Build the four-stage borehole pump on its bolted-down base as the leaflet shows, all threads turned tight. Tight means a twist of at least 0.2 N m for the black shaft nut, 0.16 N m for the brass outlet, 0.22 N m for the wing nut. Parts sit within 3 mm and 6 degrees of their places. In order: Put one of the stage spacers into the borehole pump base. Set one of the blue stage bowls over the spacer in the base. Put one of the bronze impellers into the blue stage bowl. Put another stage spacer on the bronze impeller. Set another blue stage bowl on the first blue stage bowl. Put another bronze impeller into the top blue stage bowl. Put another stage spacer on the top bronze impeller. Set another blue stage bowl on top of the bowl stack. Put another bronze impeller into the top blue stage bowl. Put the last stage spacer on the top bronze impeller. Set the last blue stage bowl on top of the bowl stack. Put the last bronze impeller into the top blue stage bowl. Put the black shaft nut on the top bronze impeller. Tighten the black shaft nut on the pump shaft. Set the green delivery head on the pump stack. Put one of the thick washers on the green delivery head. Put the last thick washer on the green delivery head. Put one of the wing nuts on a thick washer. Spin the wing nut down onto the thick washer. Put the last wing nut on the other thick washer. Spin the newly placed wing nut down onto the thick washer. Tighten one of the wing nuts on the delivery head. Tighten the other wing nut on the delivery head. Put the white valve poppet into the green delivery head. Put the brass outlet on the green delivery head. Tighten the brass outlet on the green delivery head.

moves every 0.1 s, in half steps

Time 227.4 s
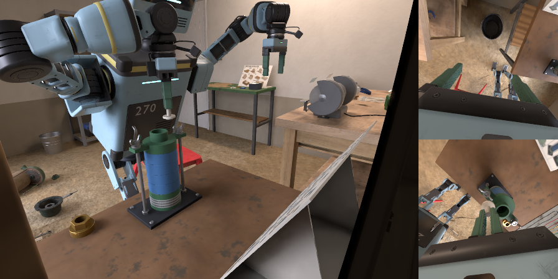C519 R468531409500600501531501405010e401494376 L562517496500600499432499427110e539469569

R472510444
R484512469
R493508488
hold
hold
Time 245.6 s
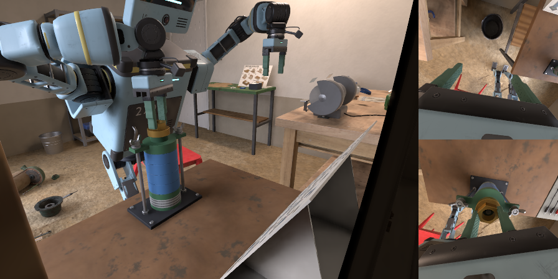C519 R464540400500600500456500410039e391493375 L562517496500600499432499427110e539469569

R496502496500622498500
R496502498500622498500
R496502498500622500500e494482506
R498502498500620500500
R498502498500620498500e495480508
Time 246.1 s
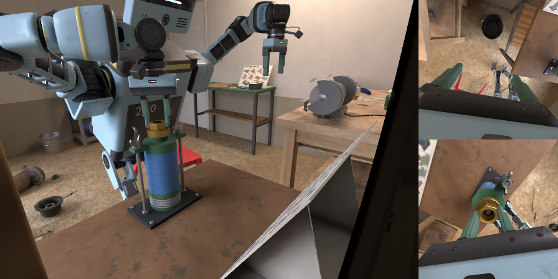C519 R464541400499600499400499501039e391488377 L562517496500600499432499427110e539469569

R498502498500622498500
R498502498500620498500
R498502496500614498500e493480509
R498502496500584498500
R498502496500540498500
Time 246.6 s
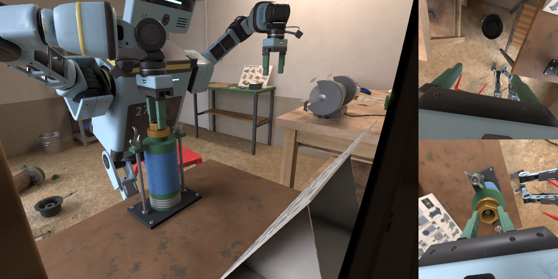C519 R464541400498600500441499580039e390483379 L562517496500600499432499427110e539469569

hold
hold
R500500498500500500500
hold
hold
hold
R500500500500500500500
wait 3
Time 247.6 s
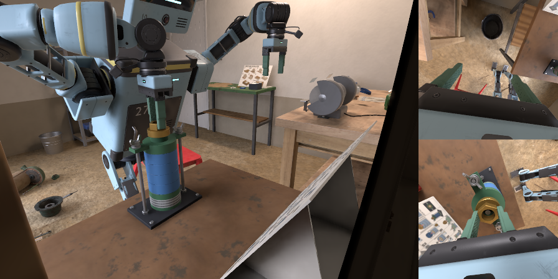C519 R464541400498600500443499582039e390483379 L562517496500600499432499427110e539469569

R500500500500500500516
hold
hold
hold
R500500500500498500500
R500500500500462498500e499526488
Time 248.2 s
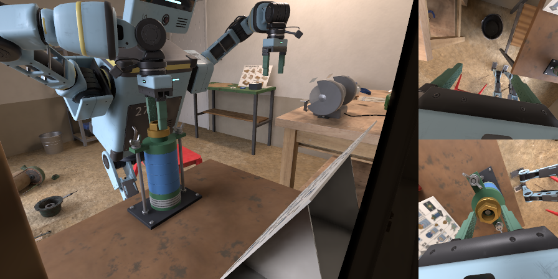C519 R464541400498600500442499582055e390483379 L562517496500600499432499427110e539469569

R498500498500416498500
R498502496500390500500
R500500498498384500500
R500500500498382502500
R500500502498382502500e506512496
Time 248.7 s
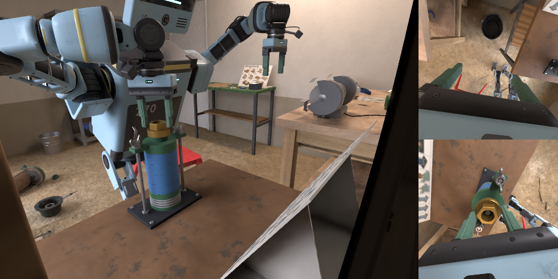C519 R463541399499600499400499501055e391491376 L562517496500600499432499427110e539469569

R500502500500386500500
R502500500500390500500e500510496
R500500500500390500500e500502500
R500500500498388500500
R500500500498384500500
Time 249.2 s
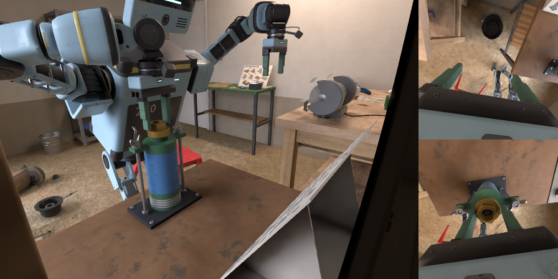C519 R463541400500600499449499414055e391493375 L562517496500600499432499427110e539469569

R500500500498382500500e502514496
R500500500500384502500
R500500500500382502500
R502500500500382500500e502514496
R500500500498384500500
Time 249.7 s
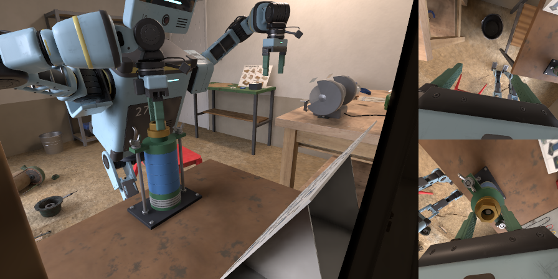C519 R463541399501600500553500415055e392497374 L562517496500600499432499427110e539469569

R500500502498382500500
R500502502500384500500e502516496
R500502500500384500500
R500500500498382502500e506510498
R500498500498382502500
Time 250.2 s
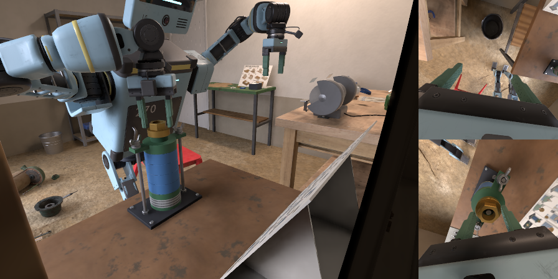C519 R463541400501600500600499508055e393501373 L562517496500600499432499427110e539469569

R500500500498382500500
R500502500500382500500e504512498
R500500500498382502500
R500500500498408500473
R500502500500456500500
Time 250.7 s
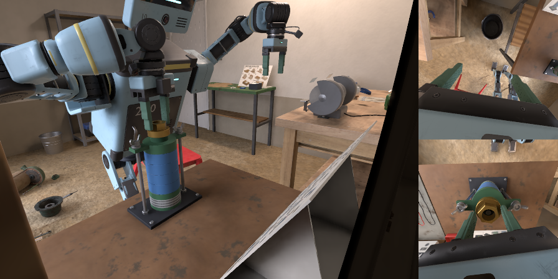C519 R463541400500600500545500589047e394505372 L562517496500600499432499427110e539469569

hold
hold
R500500500500528500500
R500500498500576500500e496486502 Le500500498
R500500498502610500500
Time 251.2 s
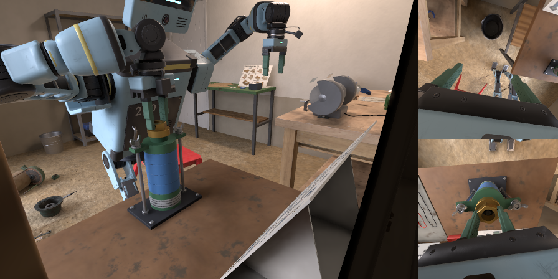C519 R463541400500600500562500578039e394504373 L562517496500600499432499427110e539469569

R500500498502620500500
R500500498502622500500e492484503
R500500498502622498500
R500500498502622498500
R500500498502620498500e490486503
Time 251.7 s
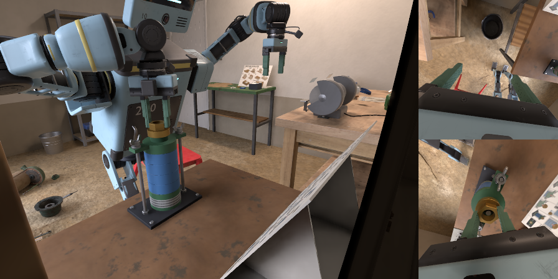C519 R464541400500600499598500478039e393500373 L562517496500600499432499427110e539468569

R500500498502622496500
R498500498502622496500
R498500496502622496500e488484505
R498500496500622496500
R498500496500624498500
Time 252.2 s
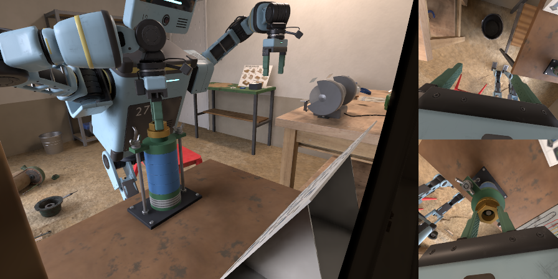C519 R464541400500600500523500403040e392496374 L562517496499600499432499427110e539469569

R498500496500622498500
R498500498500622498500e492478507
R498500498500620498500
R498500498500622498500
R498500498500622498500
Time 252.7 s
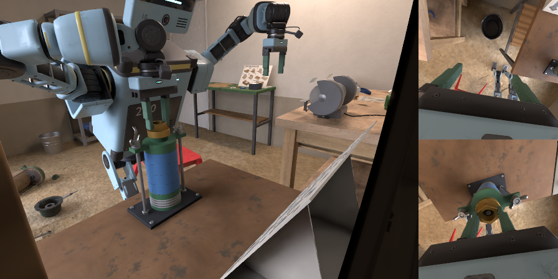C519 R464541400499600500422499437039e391492376 L562517496500600499432499427110e538469569

R498500498500622498500e494482506
R498500498500620498500
R498500498500620498500
R498500498500622498500e493480509
R498500498500614498500
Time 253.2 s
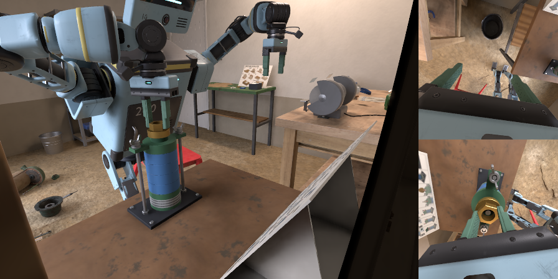C519 R464541400498600500409499542039e391487377 L562517496500600499432499427110e539469569

R498500496500598498500
R498500496500566498500
R498500496500530498500
R498500496498508498500
hold
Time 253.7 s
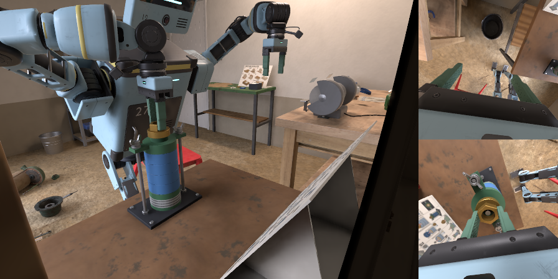C519 R464541400498600501441499581039e391486378 L562517496500600499432499427110e538469569

hold
R500500498500500500500
hold
hold
hold
R500500500
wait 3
R500500500500500500515
hold
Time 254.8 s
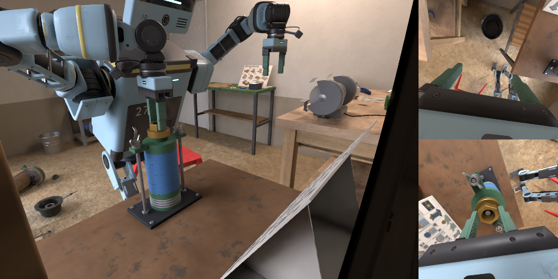C519 R464541400498600501441499581051e391486378 L562517496500600499432499427110e538469569

hold
hold
R500500500500488498500
R500500498498448498500
R498500496498408500500
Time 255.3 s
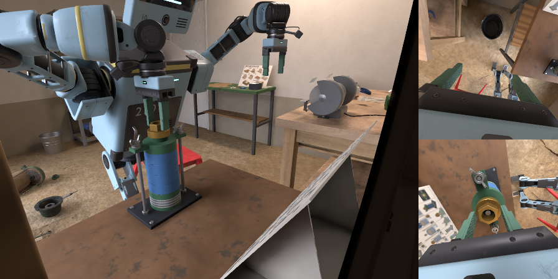C519 R463541400499600500422500563054e390487378 L562517496500600499432499427110e538469569

R498500498498392500500e500516494
R500500500500390500500
R500500500500388502500
R500500500498386502500e504514494
R500500500498386500500
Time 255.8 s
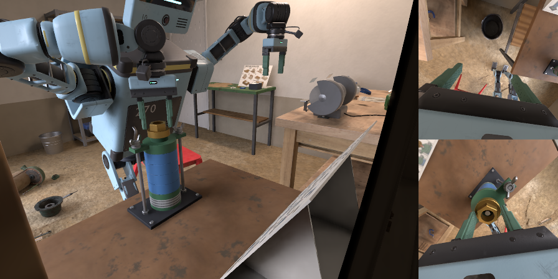C519 R463541400500600499406499465054e391491376 L562517496500600499432499427110e538469569

R500500500500388500500
R500502500500388500500e502514496
R502500500498388500500
R500500500498386500500
R500500500500388502500e502514496
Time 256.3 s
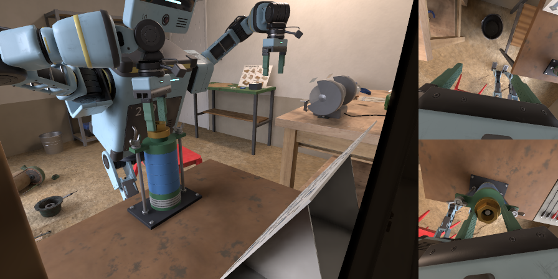C519 R463541399500600499484499401054e391496375 L562517496500600499432499427110e538469569

R500500500500388502500
R500500502498388500500
R500500502498388500500e500512496
R500500500500388500500
R500500500500386500500
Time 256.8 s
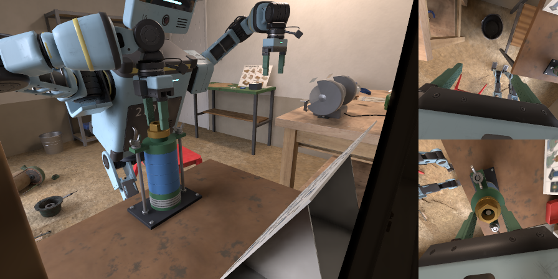C519 R463541400501600500577499436054e392499374 L562517496500600499432499427110e538469569

R500502500498386502500e506510498
R500500500498386502500
R502500500500398500474
R500502500500440500500
R500500500500478500500
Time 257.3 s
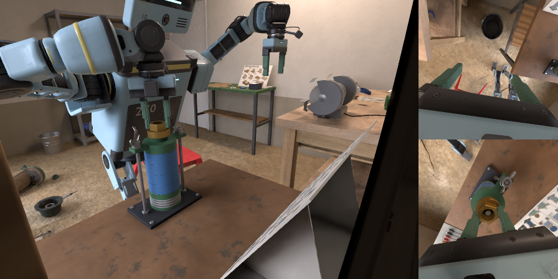C519 R464541400501600500599499511040e393503373 L562517496500600499432499427110e539469569

hold
R498500500500512500500
R498500500500556500500e496490502
R498500500500598500500
R500500500502618500500e494480504
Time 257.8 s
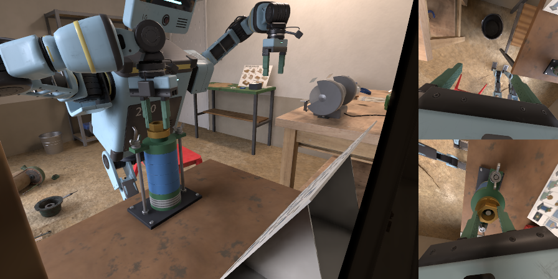C519 R463541400500600500593500463039e393501373 L562517496500600499432499427110e539469569

R500500500502622498500
R500500500502622498500
R500500500502618498500
R500500498502612498500e492484505
R500500498500602498500
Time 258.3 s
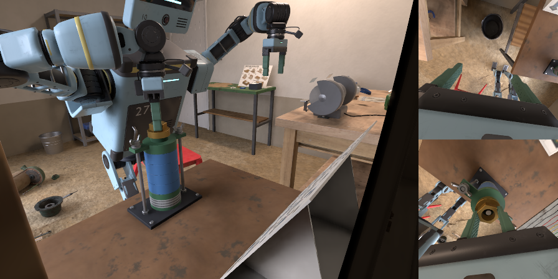C519 R463542400500600499511500401039e392497374 L562517496500600499432499427110e539469569

R500500498500588498500
R500500498500574498500
R500500498500562498500
R500500496500552498500
R500500496500544498500e494492502
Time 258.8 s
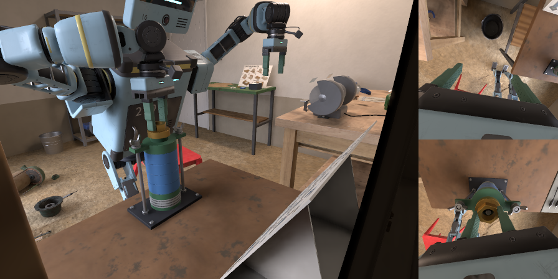C519 R463542400499600499452499412039e392495375 L562517496500600499432499427110e538469569

R500500496500538498500
R500500496500536498500
R500500496500534498500
R500500496500536498500
R500500496500534498500
